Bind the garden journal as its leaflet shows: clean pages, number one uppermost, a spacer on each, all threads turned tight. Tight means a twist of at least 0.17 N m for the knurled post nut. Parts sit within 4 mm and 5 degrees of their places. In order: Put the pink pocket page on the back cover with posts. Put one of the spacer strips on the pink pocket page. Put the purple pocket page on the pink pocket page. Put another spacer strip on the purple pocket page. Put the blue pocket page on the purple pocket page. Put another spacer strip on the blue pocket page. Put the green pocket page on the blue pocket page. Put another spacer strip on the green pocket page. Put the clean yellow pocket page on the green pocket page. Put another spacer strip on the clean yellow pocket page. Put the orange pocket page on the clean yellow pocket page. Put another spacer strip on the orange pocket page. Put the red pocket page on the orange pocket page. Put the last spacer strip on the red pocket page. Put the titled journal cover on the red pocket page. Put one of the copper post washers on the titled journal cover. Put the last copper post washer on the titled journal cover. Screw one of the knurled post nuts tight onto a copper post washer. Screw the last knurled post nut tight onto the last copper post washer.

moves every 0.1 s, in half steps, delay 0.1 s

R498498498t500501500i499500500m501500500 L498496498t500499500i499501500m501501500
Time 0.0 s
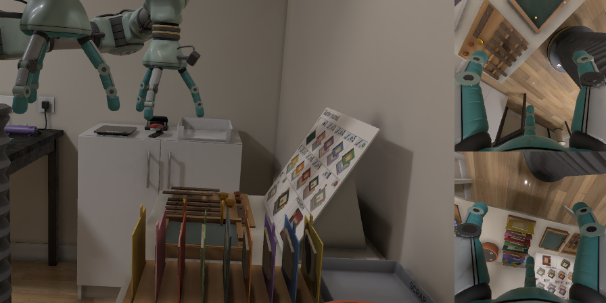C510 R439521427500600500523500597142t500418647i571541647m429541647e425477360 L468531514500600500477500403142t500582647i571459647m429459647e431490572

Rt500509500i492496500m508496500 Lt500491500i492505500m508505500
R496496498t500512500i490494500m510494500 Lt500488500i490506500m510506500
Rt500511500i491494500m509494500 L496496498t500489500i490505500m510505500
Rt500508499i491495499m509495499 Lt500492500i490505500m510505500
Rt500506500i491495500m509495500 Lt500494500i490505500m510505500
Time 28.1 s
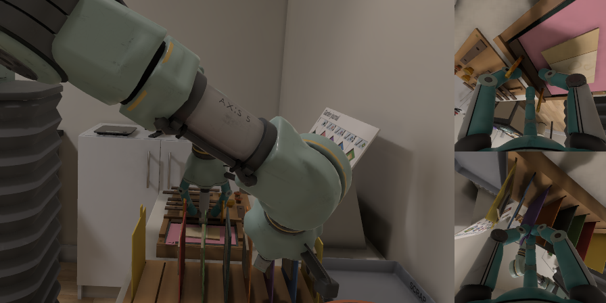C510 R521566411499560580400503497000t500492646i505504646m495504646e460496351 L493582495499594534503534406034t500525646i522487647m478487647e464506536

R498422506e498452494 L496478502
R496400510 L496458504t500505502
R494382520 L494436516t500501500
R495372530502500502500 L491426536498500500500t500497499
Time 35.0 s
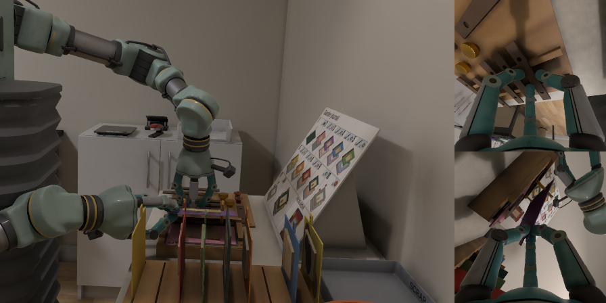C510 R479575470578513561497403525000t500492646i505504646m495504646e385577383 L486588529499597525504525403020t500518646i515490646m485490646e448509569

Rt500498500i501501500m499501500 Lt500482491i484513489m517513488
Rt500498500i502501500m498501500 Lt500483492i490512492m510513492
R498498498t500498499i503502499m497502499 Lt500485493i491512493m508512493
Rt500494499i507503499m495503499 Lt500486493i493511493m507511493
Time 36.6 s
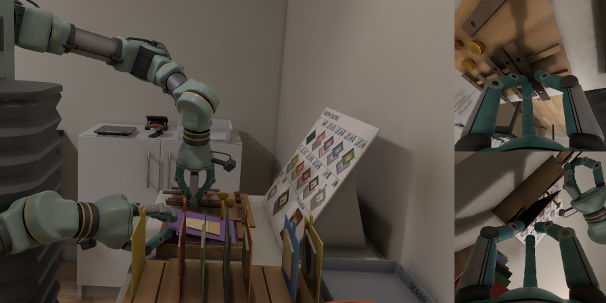C510 R476580468576519562499405530019t500480647i514509647m486508647e385575378 L486583529499597525504525403011t500517646i507489643m494489643e449506570

R463478471494492504500t500501500 L500458494
R480442478494490500500t500504499 L500458494
R506408490490484492500 L500458490
R528388497484476482500t500503499 L500458488
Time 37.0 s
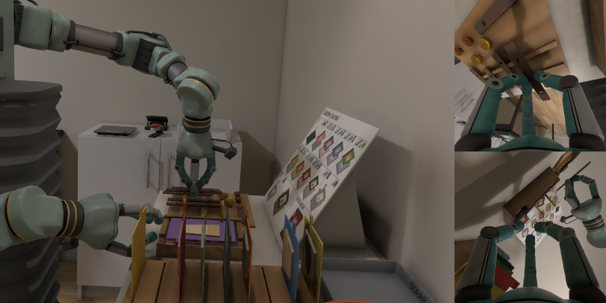C510 R470577463572523565501406533019t500480647i514509647m486508647e385572369 L486576528499597525504525403011t500517646i507489643m494489643e449501570

R542384499479470476500e665440434 L502462482
R550384499479468474500t500501500e671418434 L502466478502500502500
R554390489479468474500e662396430 L503470472504500502500
R557400477479468472500 L505476468
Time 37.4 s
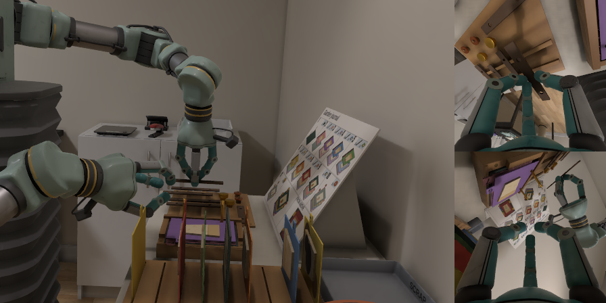C510 R476558463564523573484411542017t500483646i514509647m486508647e410563358 L487570525499597525503525403011t500517646i507489643m494489643e451497569

R563416461479466472500 L505482464504500500500
R569428444479466472500 L505488462504500500500
R565446439481470476500 L503492464504502500500
R555462443486478482500 L503496472504502500500
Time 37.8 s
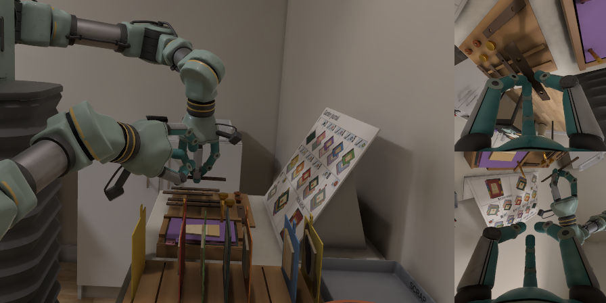C510 R487543458552523582461421547017t500484647i514509647m486508647e431540345 L488567519499596527503527404011t500517646i507489643m494489643e455495563

R541476451490482486500 L502498480
R535482459490484488500 L502498484
R533486461490486488500 L502498484502500500500
R529488467492488488500 L502498486
